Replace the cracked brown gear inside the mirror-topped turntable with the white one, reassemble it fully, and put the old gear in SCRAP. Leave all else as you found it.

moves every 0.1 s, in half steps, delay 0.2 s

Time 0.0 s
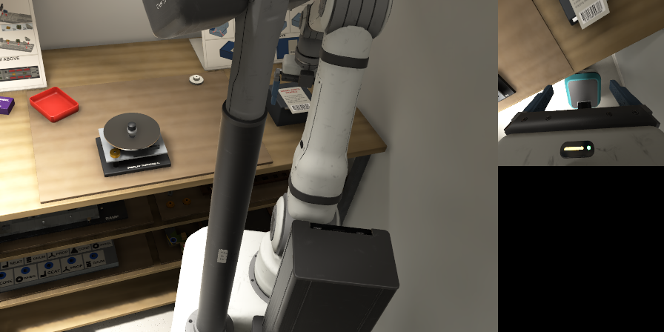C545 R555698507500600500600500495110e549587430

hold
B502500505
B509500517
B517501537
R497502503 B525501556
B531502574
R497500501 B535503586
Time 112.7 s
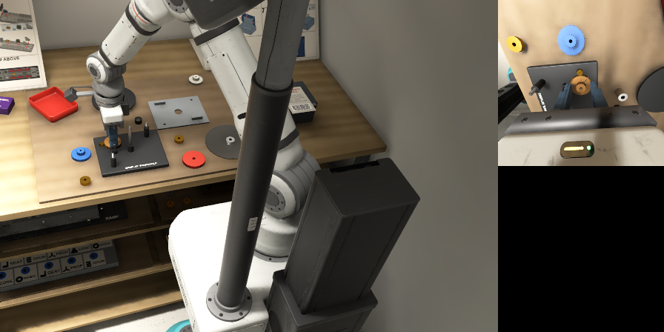C545 R439736501500600500466500594036e487606464

R500500500500500500465
hold
hold
hold
hold
hold
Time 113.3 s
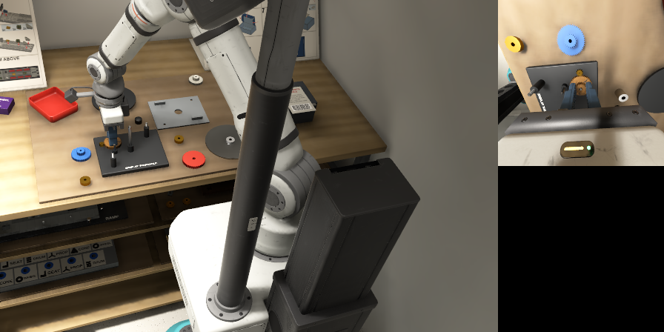C545 R439736501500600500466500594018e487607465

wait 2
R500480500
R500460500
R493446506
R482442516
R458446534
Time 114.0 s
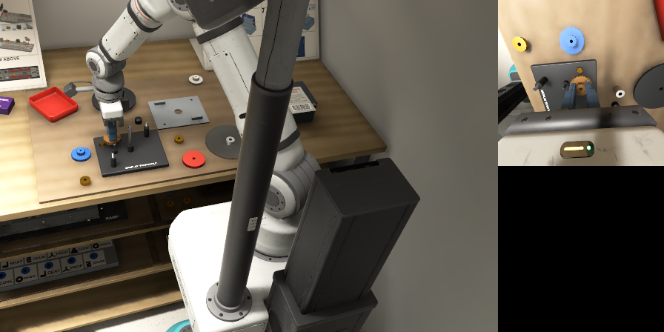C545 R438729501500600500466500594018e490604462

R436456550
R423472559
R417486561
R417494563
R416502565
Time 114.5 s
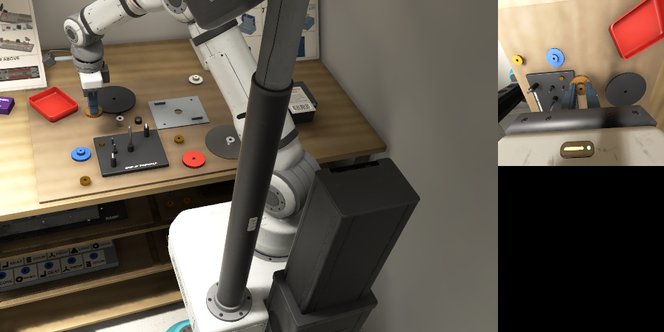C545 R424719513500600500466500594018e487607465

R418510566
R418516564
R423526559
R432534553
R456538535
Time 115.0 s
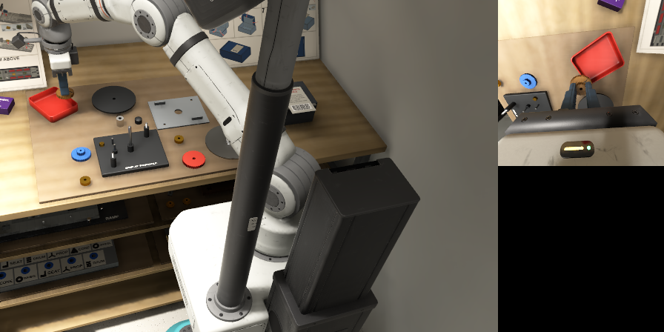C545 R400722531501600500466501594018e470634478

R479534517
R493518506
hold
hold
hold
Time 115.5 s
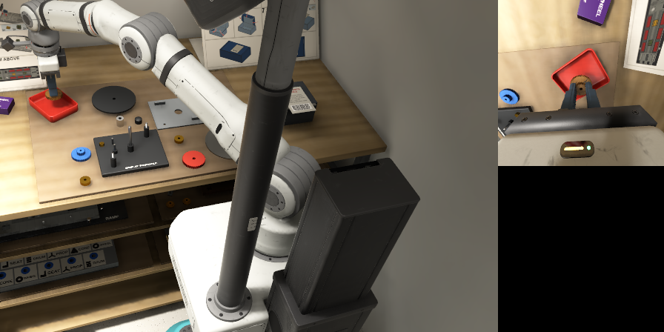C545 R394729536500600500466500594018e465647482

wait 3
R500514500
R500532500
R500540500
R500536500
R500528500
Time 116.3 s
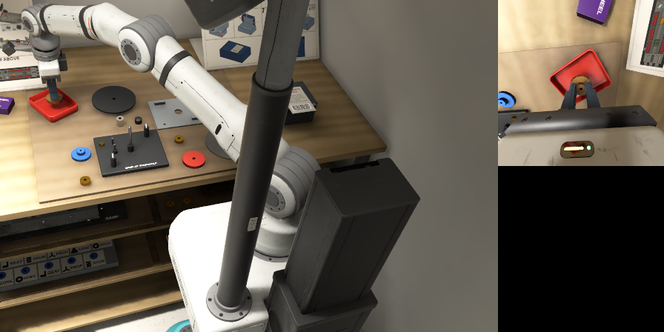C545 R394734536500600500466500594018e465649482

R500522500
hold
R501502498
hold
hold
hold
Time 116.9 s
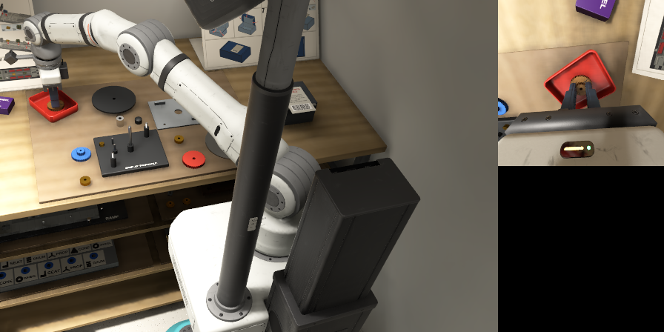C545 R394739536500600500466500594018e464651483

R500500500500500500518
hold
hold
hold
hold
hold
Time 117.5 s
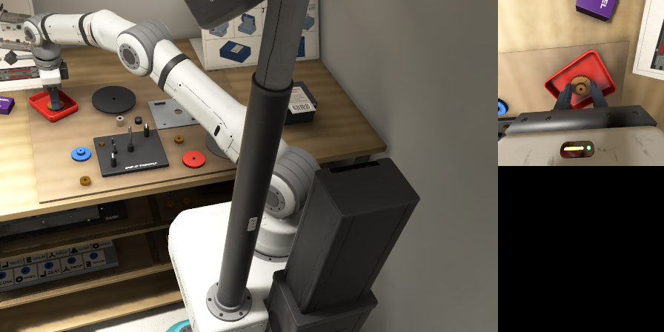C545 R394739536500600500466500594036e464651483

R500480500
R505462502
R527456512500502500500
R554462526500506500500
R577466539500510500500
R592472544500512500500
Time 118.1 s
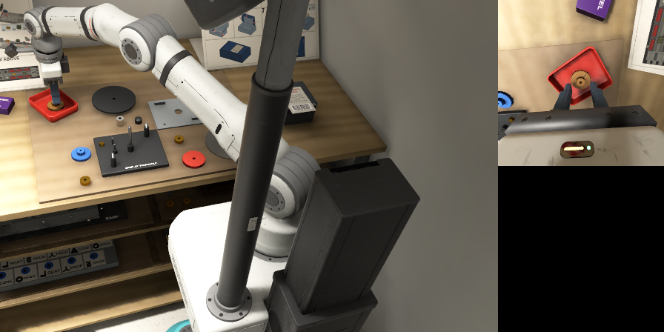C545 R396733537500600500467500594036e466647483

R599480547500512500500
R600486550500512500500
R599490549498512499500
R599492549498512499500
R600494550500512500500
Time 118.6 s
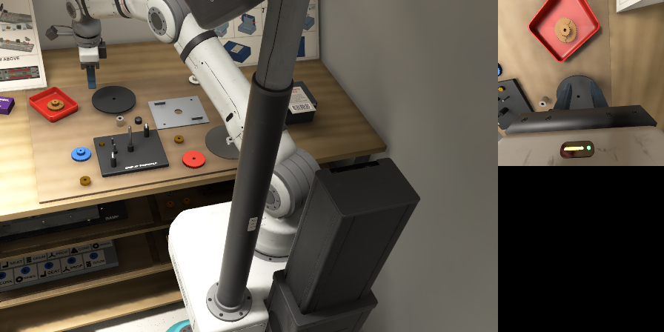C545 R420726549499600500477499597036e480632487

R600496550501512498500
R600498550501512498500
R599500549500512500500
R600502550500512500500
R600504550501512498500
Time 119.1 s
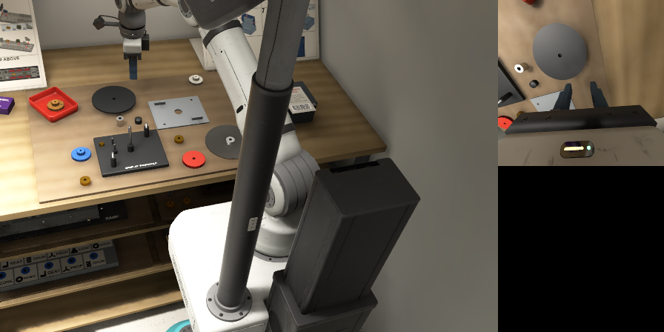C545 R450725564499600500489500599036e497625495

R599508549501512498500
R599512549500512500500
R596518545500510500500
R586524543500510500500
R561528530501508498500
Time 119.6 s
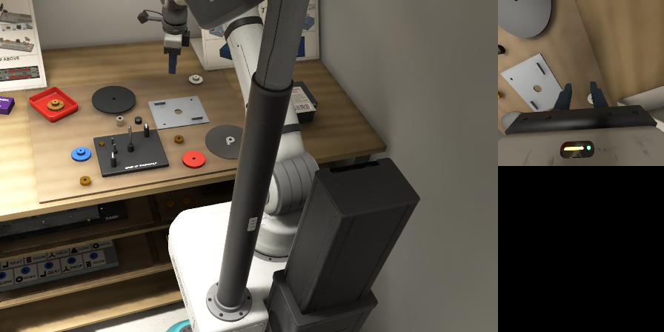C545 R477727577499600500500500600036e510626502

R534528517
R513518506
hold
hold
hold
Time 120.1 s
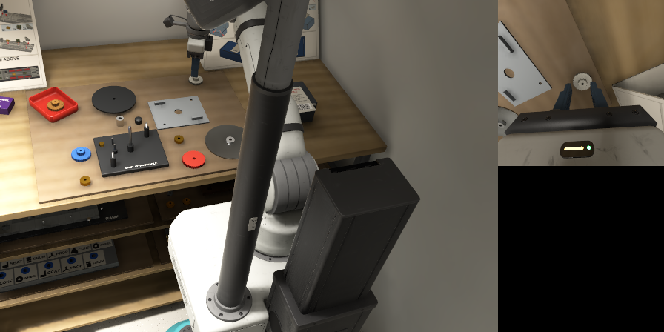C545 R488733583500600500504500600036e513629506

hold
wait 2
R502506501500520500500
R501514503500540500500
R503518503500550500500
R503520503500552500500
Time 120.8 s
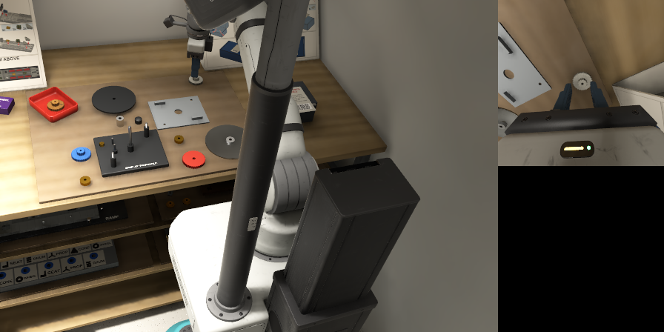C545 R488734583500600500514500599036e513630506

R502522501500534500500
R500520500500512500465
R501512498
hold
hold
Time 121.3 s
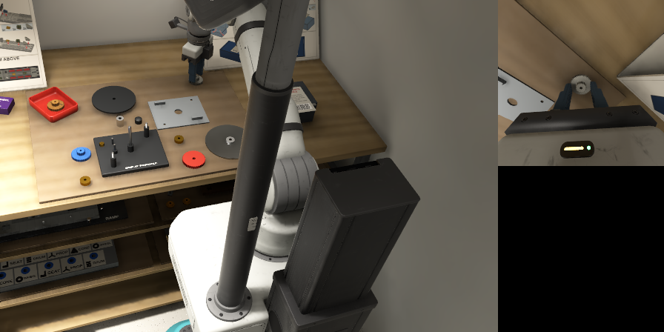C545 R489739584500600500543500590036e513633508

hold
R500500500
hold
hold
R496480494
R490462484500496500500
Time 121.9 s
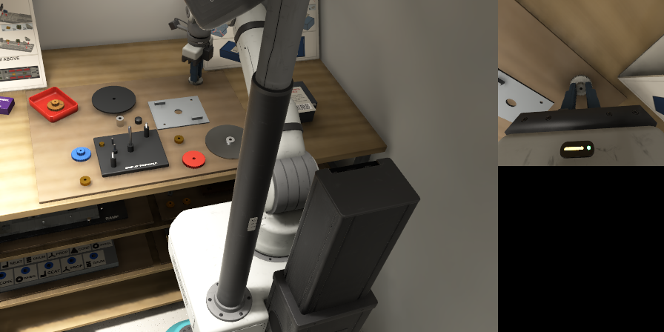C545 R489740584500600500542500591018e513633508

R475450458500488500500
R461452432500480500500
R448460415500476500500
R445468407500476500500
R445476407500476500500
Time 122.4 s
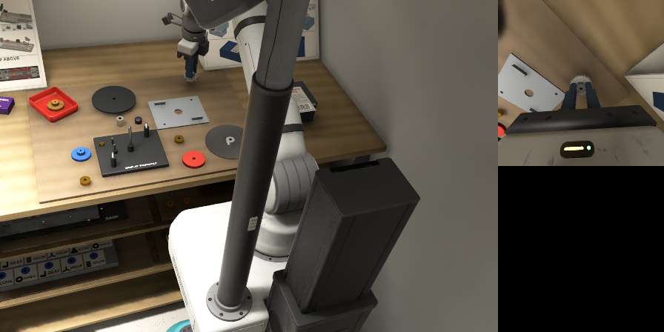C545 R482730573500600501533499595018e510620498

R446480405497474501500
R444484405497474501500
R443486406500474500500
R444488405500474500500
R444490405498474499500
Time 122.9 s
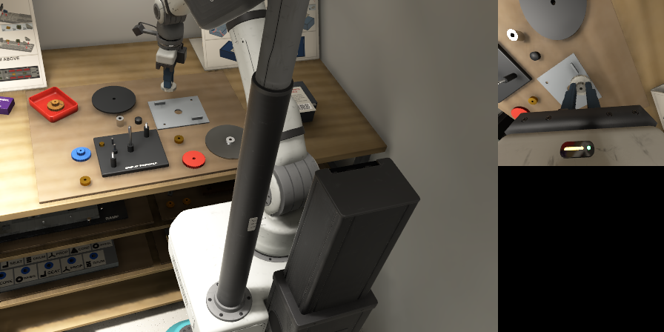C545 R469724550500600500512500599018e505610485

R443494406497474501500
R443498406499474502500
R444500405500474500500
R444504405500476500500
R444512409499476502500
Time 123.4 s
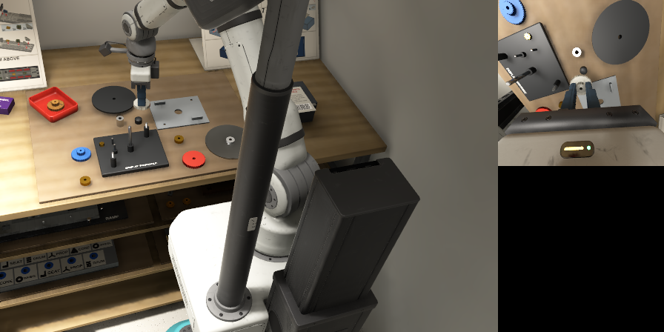C545 R452723522500600500485499599018e498602469

R451518419497478501500
R466524443498484499500
R482528468500492500500
R493520486
R497506497499498502500
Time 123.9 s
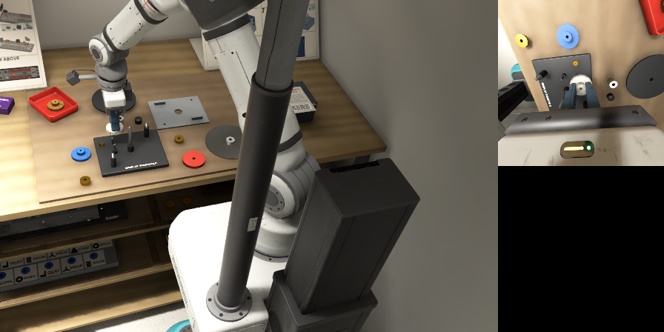C545 R439727502500600500467500594018e491603462

hold
R500498500500500500500
hold
hold
R502500501
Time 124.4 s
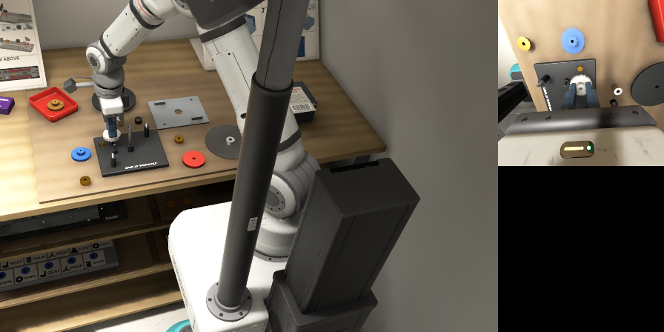C545 R439729501500600500466500594018e491603462

hold
R500500500
hold
R500500500
R500504500
R502510501
R500512500
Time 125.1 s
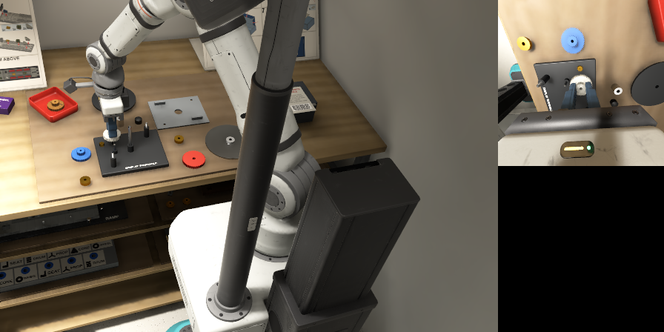C545 R439729501500600500466500594018e490603462

R500512500
R500518500
R500522500
R500522500
R500516500
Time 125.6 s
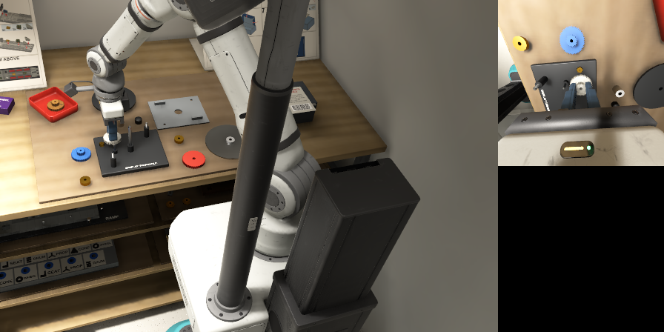C545 R439733501500600500466500594018e488606464

R500508500
R500502500
hold
hold
R500500500500500500518
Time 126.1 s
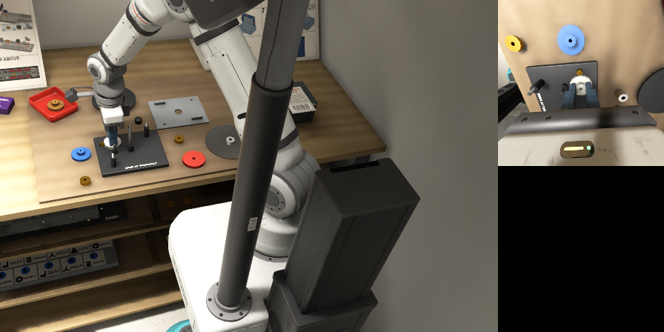C545 R439736501500600500466500594018e487607465

hold
hold
hold
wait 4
R500480500
R500462500
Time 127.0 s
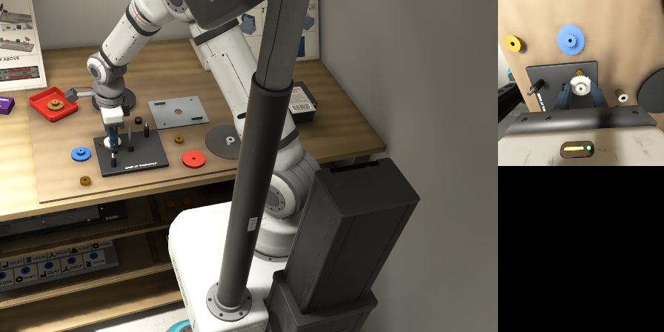C545 R439736501500600500466500594036e487607465

R495450496
R486450492
R459462479
R432482465
R423514461
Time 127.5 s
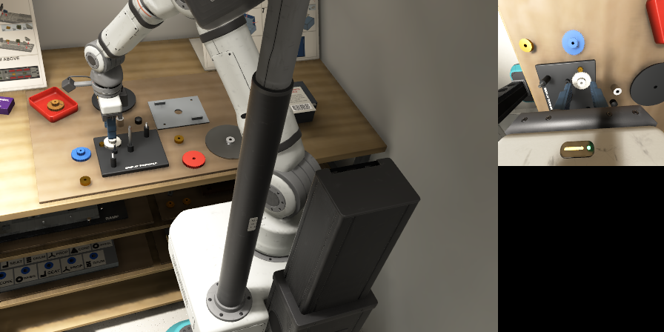C545 R437725500499600500466500594036e490602460

R431536464500502500500
R455542478
R481538489
R497522497
R500508500
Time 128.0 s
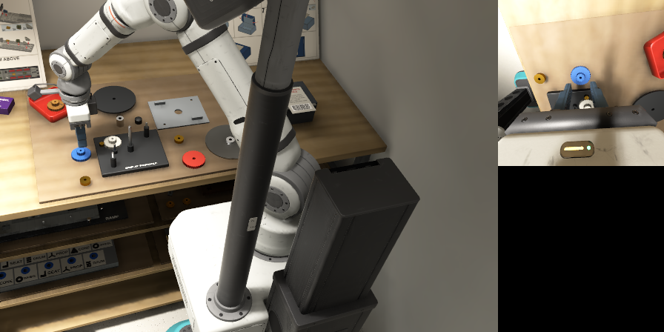C545 R420731492500600500467500594036e479610459

hold
hold
hold
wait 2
R502514501
R502528501
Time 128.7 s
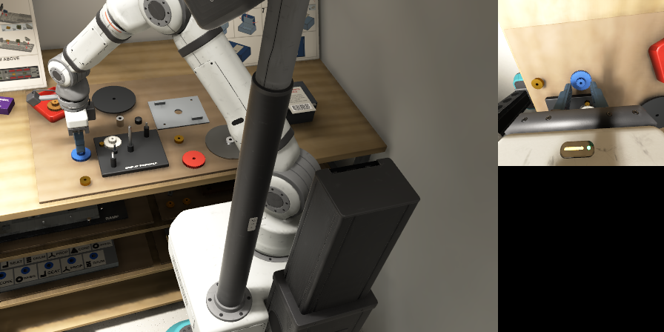C545 R420733491500600500467500594036e479610459

R500532500
R500524500
R501514498
hold
hold
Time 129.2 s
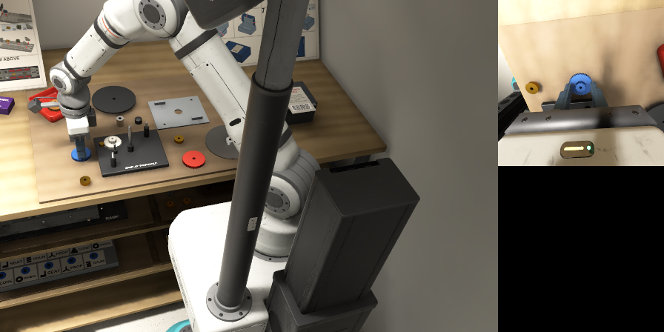C545 R420739492500600500467500594036e477613460

R500498500500500500465
hold
hold
hold
hold
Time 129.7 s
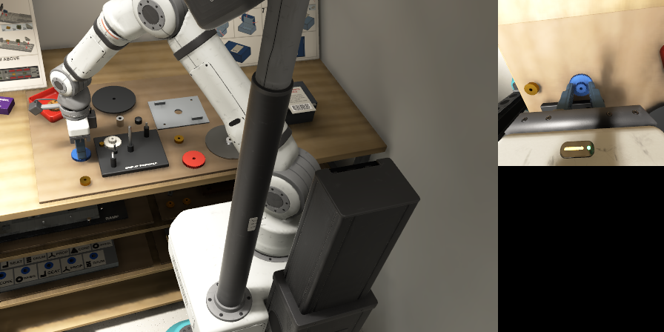C545 R420740491500600500467500594020e476613460

hold
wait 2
R502484501
R504466500
R520448500
R539438502
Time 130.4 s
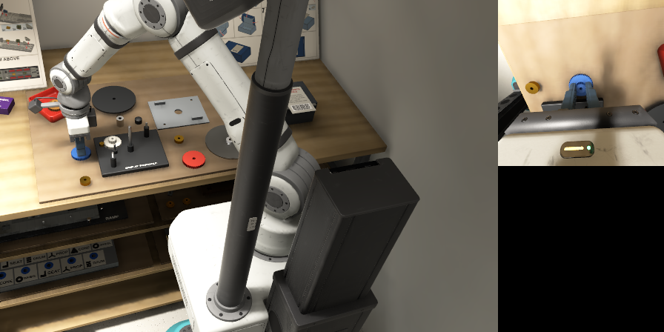C545 R421736492500600500467500594018e478611460

R559440505
R572452506
R572474506500498500500
R564494505
R541512501
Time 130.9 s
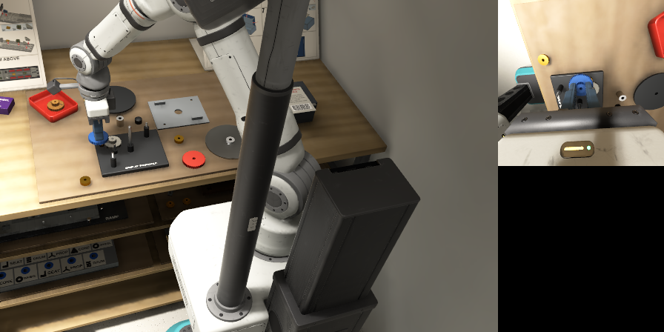C545 R436723493499600500466499594018e492600456

R519522502
R506518501
hold
hold
hold
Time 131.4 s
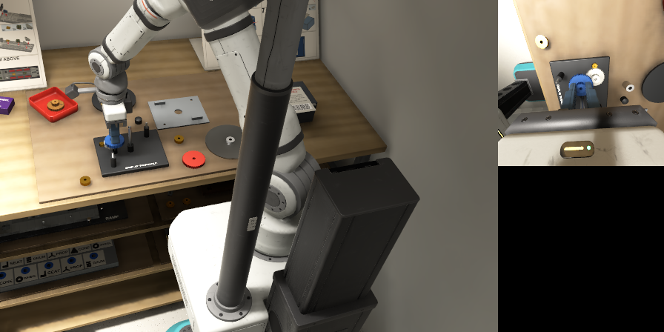C545 R442727493499600500466500594018e494599457

hold
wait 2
R500504500
R500510500
R500512500
R500512500
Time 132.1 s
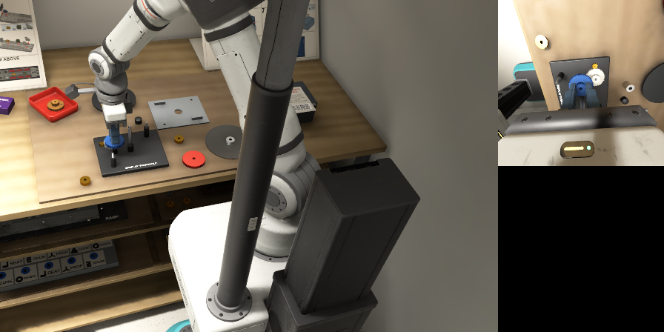C545 R442727493499600500466500594018e494599457

R500516500
R500522500
R500522500
R500516500
R500508500
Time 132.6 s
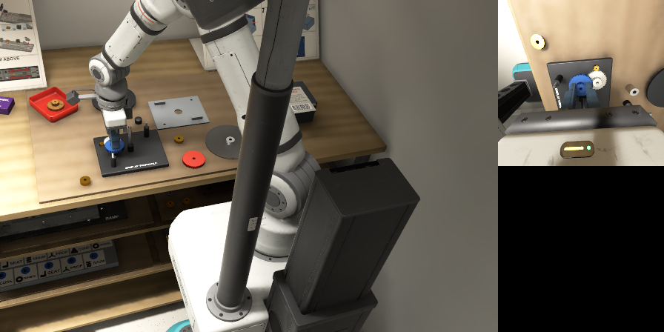C545 R442732493499600500466500594018e491602459

hold
R500500500
hold
R500500500500500500518
hold
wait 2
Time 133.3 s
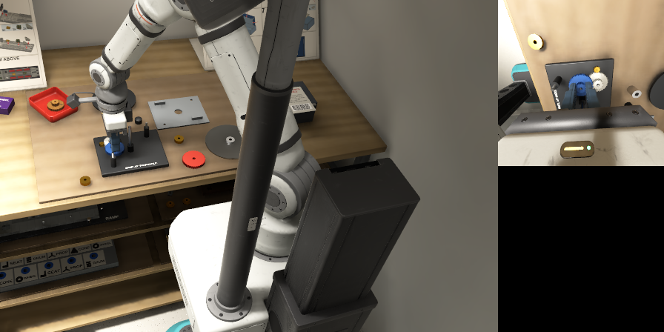C545 R442734493499600500466500594024e490603460

hold
hold
R500480500
R500458500
R501442498
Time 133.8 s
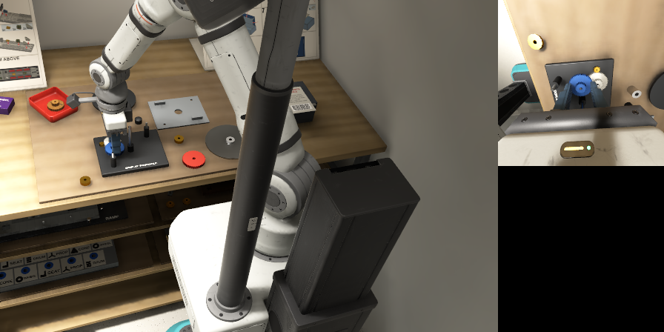C545 R442732493499600500466500594036e491602459

R506440501500500500515
R530448502
R558460502500500500527
R586476504
R603492505499500497526
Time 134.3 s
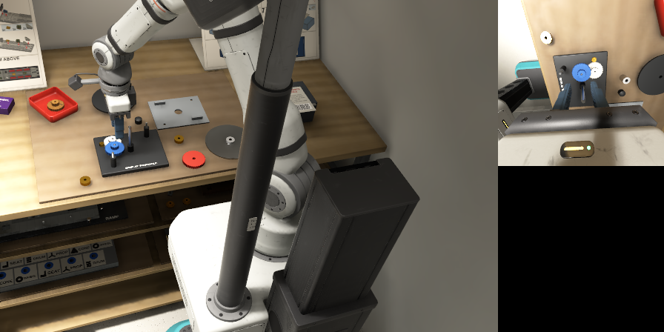C545 R448718493499600500466499594046e502594454

R609506505
R609516505500500500510
R607526506
R605536506
R592550504
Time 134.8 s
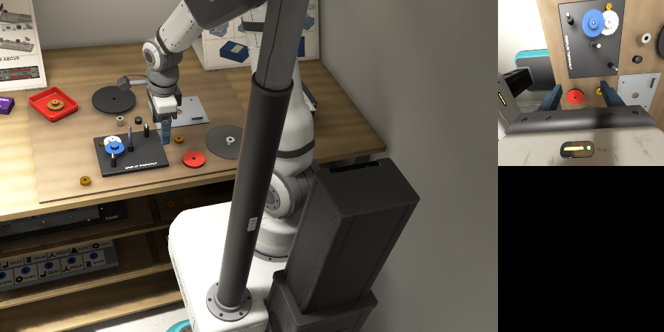C545 R477721495499600500466500594074e516589452

R575560503
R545558503
R519546502
R504526500
hold
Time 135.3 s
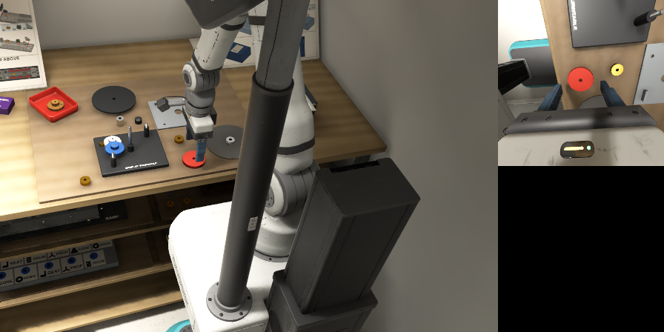C545 R493735496499600500466500594074e516592462

hold
hold
hold
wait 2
R498514499
R496528500
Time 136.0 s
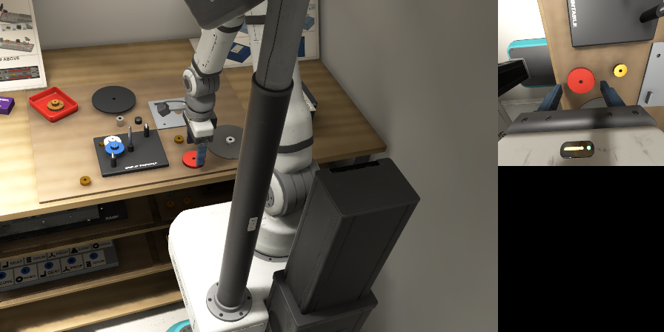C545 R493736496499600500466500594074e515593463

R496532500
R498526499
R501514498
hold
hold
